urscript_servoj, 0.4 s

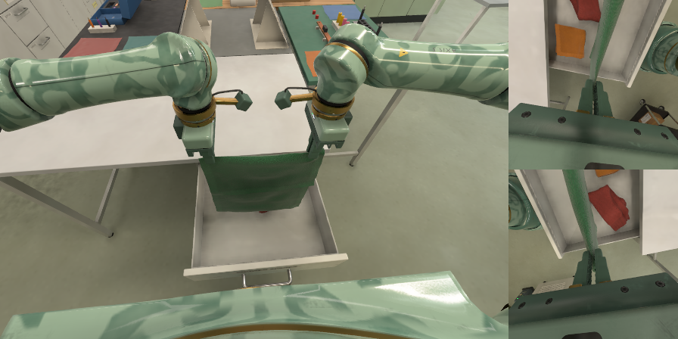R joints 93 43 -91 116 -126 107 -51, 409 -168 1042, 0 0 -100, 100 -1 0, 8. L joints 90 25 -88 108 123 -112 28, 412 70 1042, 0 1 -100, -100 2 0, 4. Torso joints 387. Base. Head -5 56. Camera 121 -6 1412, 56 -5 -83, -9 -100 0
servoj([1.6240, 0.7570, -1.5919, 2.0317, -2.2041, 1.8711, -0.8828]) # right
rq_move(237) # right
servoj([1.5741, 0.4442, -1.5307, 1.8827, 2.1407, -1.9599, 0.4902]) # left
rq_move(245) # left
set_torso([0.387])
set_base([0.000, 0.000, 0.0000])
set_head([-0.0874, 0.9772])

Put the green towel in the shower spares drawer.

servoj([1.5596, 0.7597, -1.6178, 2.0394, -2.2501, 1.8133, -0.8453]) # right
rq_move(243) # right
servoj([1.5039, 0.4450, -1.5491, 1.8914, 2.0461, -1.9227, 0.4785]) # left
rq_move(249) # left
set_base([0.000, 0.000, 0.0001])
set_head([-0.0888, 0.9771])
